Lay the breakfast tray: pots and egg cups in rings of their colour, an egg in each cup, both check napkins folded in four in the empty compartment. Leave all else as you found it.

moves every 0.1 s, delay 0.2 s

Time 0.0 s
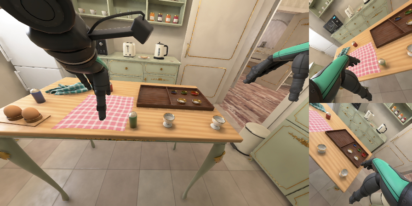C533 R589525319500600501471499596096t515488623i521606624m504606625r487607622l472604602e629537247 L470541308500600501530501404096t515512623i521394624m504394625r487393622l472396602e403513247 E483517

hold
R500498499 L500498499
R500493499e500497501 L500493499e501501502
R501487498e501491501 L500487499501500500500e502499503
R500482498501500500500e501485500 L501482498e503495502
R500478498e501482501 L501477498e505493500
R500479498e500482501 L500478498e505492500
R500483500e501483499 L500483500e504491498
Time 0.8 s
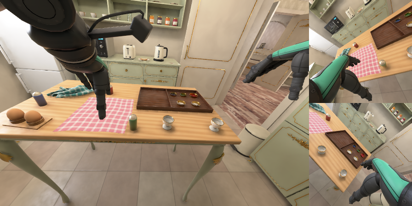C532 R589524320499600501471499596096t515488623i521606624m504606625r487607622l472604602e629538249 L470540310500600502530501405096t515512623i521394624m504394625r487393622l472396602e403516249 E483517

R500485501e501483498 L500485500e504489497
R500485500e501483497 L500485500e503488496
R500484499e501483496 L500484500e503487496
R500483499e501482496 L500484500e503488496
R500482500e501481497 L500482500e504487496
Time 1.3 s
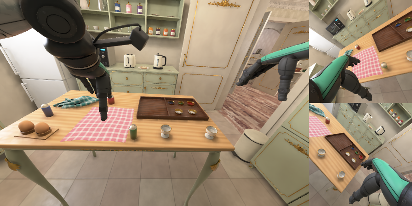C530 R587526325500600501471499596096t515488623i521606624m504606625r487607622l472604602e627540255 L468541314500600501530501405096t515512623i521394624m504394625r487393622l472396602e404522254 E483517

R500482500e501480496 L500482500e503486496
R500481500e501479496 L500481500e503485496
R500482500e501480496 L500482500e503485496
R500484500e501481496 L500484499e503486496
R500483500e501481496 L500484500e503486496
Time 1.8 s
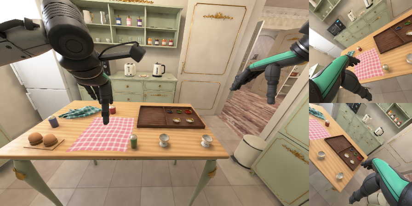C527 R585529331500600501470499595096t515488623i521606624m504606625r487607622l472604602e626541259 L466544320500600501530501405096t515512623i521394624m504394625r487393622l472396602e404526257 E483517

R500483500e501480496 L500483500e503486496
R499482500e501479496 L500482500e503485497
R499481500e501479496 L500481500e503485497
R500482500e501480497 L500482500e503486497
R500484500e501482497 L500484500e503487497
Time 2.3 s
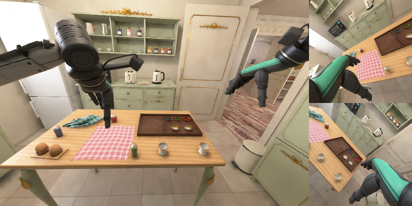C524 R584531336500600501470499595096t515488623i521606624m504606625r487607622l472604602e625542262 L465547324500600501530501405096t515512623i521394624m504394625r487393622l472396602e404530260 E483517

R500485500e501482497 L500485500e503488497
R500483500e501481497 L500484500e503487497
R500482500e501479497 L500483500e503486498
R499481500e501478497 L500481500e504486498
R499480501e501477497 L500480500e504485498
